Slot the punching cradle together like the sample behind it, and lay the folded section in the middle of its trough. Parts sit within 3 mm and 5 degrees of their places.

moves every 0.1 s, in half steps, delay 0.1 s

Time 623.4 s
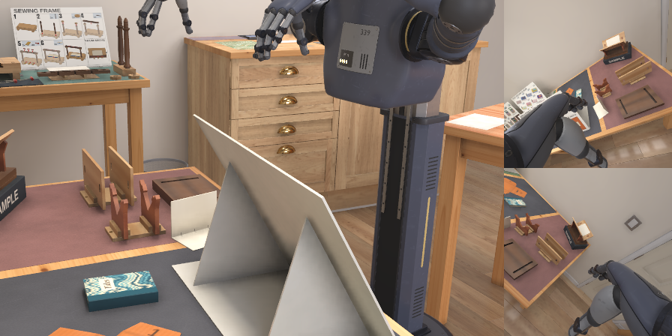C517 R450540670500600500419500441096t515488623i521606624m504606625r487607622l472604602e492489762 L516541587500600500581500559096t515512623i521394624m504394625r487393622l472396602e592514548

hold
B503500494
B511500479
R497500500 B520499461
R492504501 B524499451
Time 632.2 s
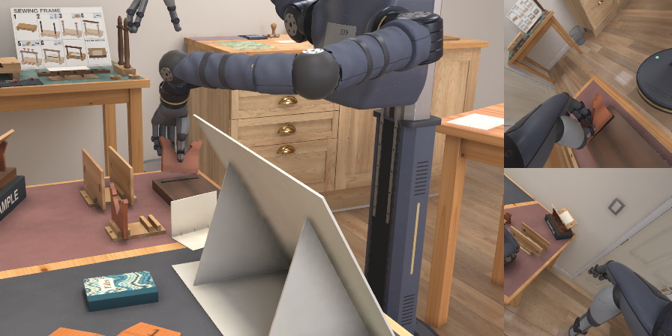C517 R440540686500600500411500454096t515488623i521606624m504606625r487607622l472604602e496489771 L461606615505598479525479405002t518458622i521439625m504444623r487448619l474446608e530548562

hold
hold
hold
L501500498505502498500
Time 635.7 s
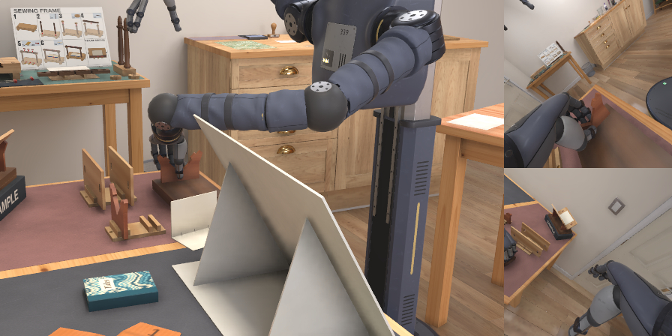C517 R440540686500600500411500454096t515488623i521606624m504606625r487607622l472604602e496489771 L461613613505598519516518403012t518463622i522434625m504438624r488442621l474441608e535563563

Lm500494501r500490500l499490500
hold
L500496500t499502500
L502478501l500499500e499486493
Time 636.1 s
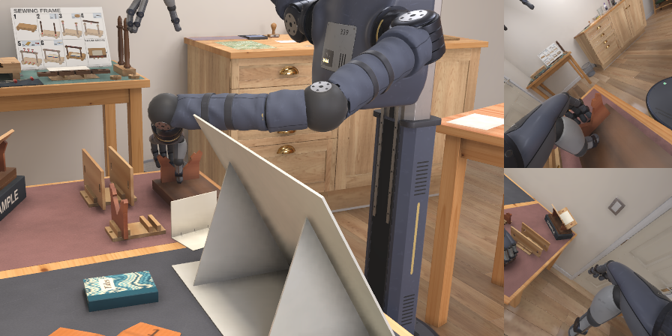C517 R440540686500600500411500454096t515488623i521606624m504606625r487607622l472604602e496489771 L461613613505598519516518403032t516476624i521429625m504429625r488429621l473427609e535563563

L502458501e499474488
L500434500t500501500e498466487
L499422497e500462487
L498430490500494500500
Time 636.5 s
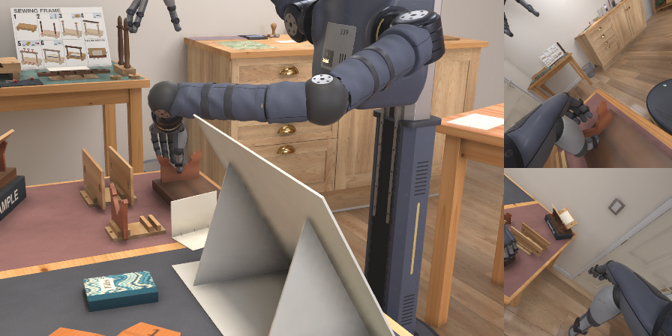C517 R440540686500600500411500454096t515488623i521606624m504606625r487607622l472604602e496489771 L461605613505598519516518403034t515477624i521429625m504429625r488428621l473426609e534559561

L496452482500488500500
L492474469498478499500
L488486458498470499500
L485490451496466498500
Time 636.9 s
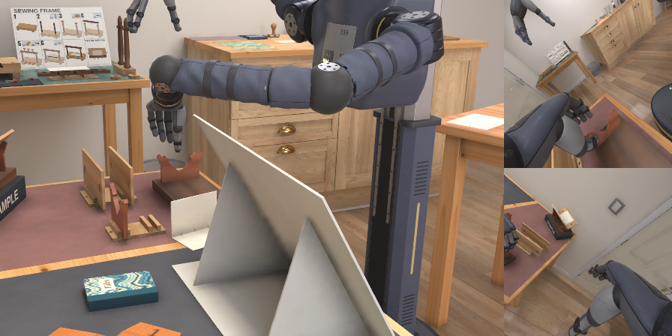C517 R440540686500600500411500454096t515488623i521606624m504606625r487607622l472604602e496489771 L460594609503598518524517404034t515478624i521429625m504429625r488428621l473426609e536553557

L484492449496462498500
L484494449496462498500
L484494449496462500500e525482477
L484494449496462500500
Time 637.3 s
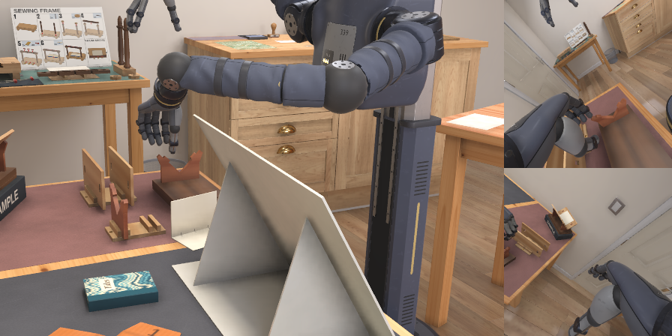C517 R440540686500600500411500454096t515488623i521606624m504606625r487607622l472604602e496489771 L456592598500599516549514414034t515478624i521429625m504429625r488428621l473426609e542551552

L485496447496462498500
L485498447496462498500
L484500449496462500500
L484500449496462500500
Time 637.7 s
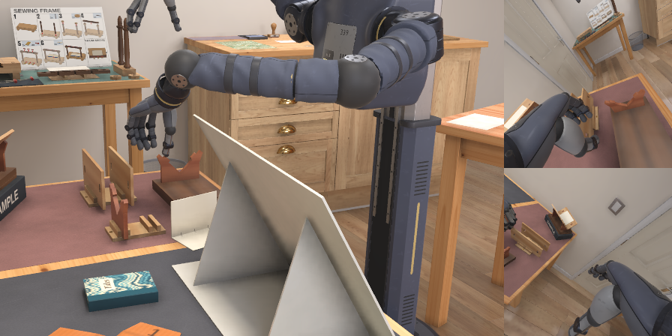C517 R440540686500600500411500454096t515488623i521606624m504606625r487607622l472604602e496489771 L453591587497599513572511431034t515478624i521429625m504429625r488428621l473426609e547548548

L484498449496462500500
L484498449496462498500e514480491
L484500449496462498500e505478494
L484502449496462500500
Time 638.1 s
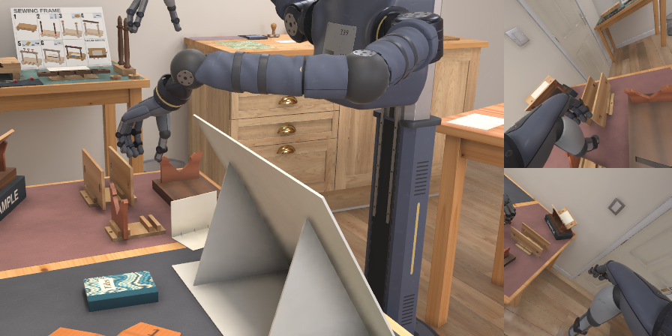C517 R440540686500600500411500454096t515488623i521606624m504606625r487607622l472604602e496489771 L449591576495599509588509454034t515478624i521429625m504429625r488428621l473426609e550545546

L484504449496462500500
L484504449496462500500
L484506449496462498500
L484508449496462498500
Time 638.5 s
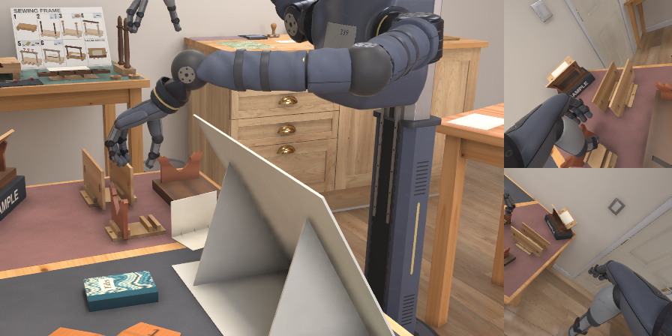C517 R440540686500600500411500454096t515488623i521606624m504606625r487607622l472604602e496489771 L445592564493600505598508480034t515478624i521429625m504429625r488428621l473426609e550542545

L483508451495462497500
L483508451494462499500
L484510453496466500500e486490509
L488522462498472499500
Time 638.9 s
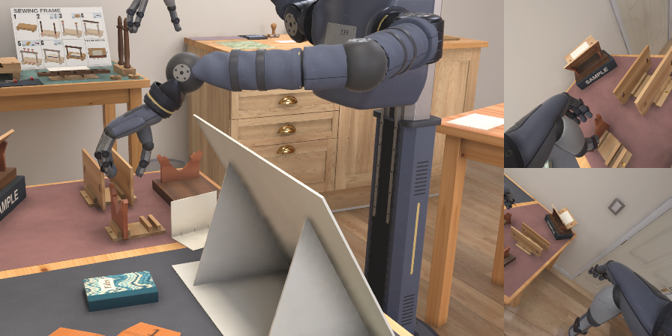C517 R440540686500600500411500454096t515488623i521606624m504606625r487607622l472604602e496489771 L442594553494600500600506508034t515478624i521429625m504429625r488428621l473426609e548540547

L492530473498480499500
L496538487498488499500
L498534495
L500522500
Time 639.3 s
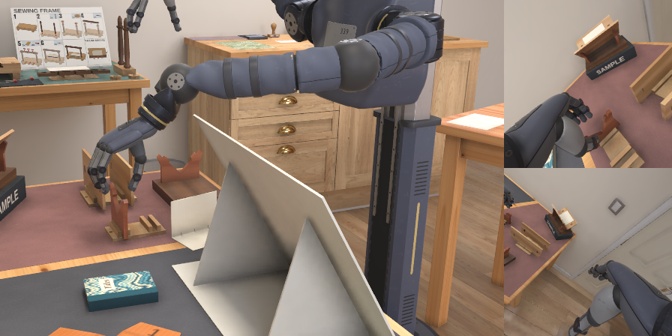C517 R440540686500600500411500454096t515488623i521606624m504606625r487607622l472604602e496489771 L440599547495600498597505523034t515478624i521429625m504429625r488428621l473426609e545541549

hold
hold
hold
L500518500t500492500i500509500m500508500r500508500l500508500
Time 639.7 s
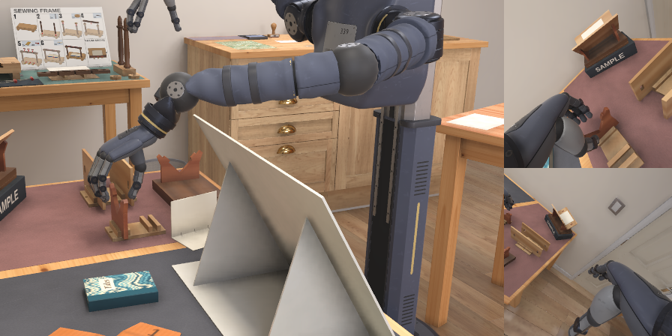C517 R440540686500600500411500454096t515488623i521606624m504606625r487607622l472604602e496489771 L440602547495600498597505524034t515478624i521429625m504429625r488428621l473426609e545543549

L500538500t500497500i500502500m500501500r500506500l500506500
L500548500t501490498i500505499m500502499r500506500l500506500
L500544500t500496500i500505500m500505500r500504500l500505500
L500530500i500505500m500504500r500504500
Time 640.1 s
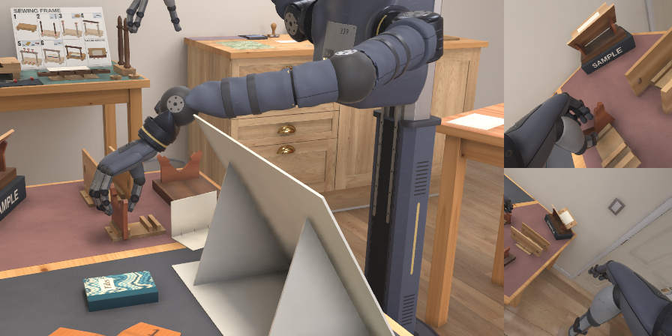C517 R440540686500600500411500454096t515488623i521606624m504606625r487607622l472604602e496489771 L440610547495600498597505524023t516470623i521434625m504432625r488435621l472433609e544546550

L501518498i500504500m500504500
Lt500501500i500501500m499500500
L500502500t500492498i500505499m500503500
Lt500498500i500501500
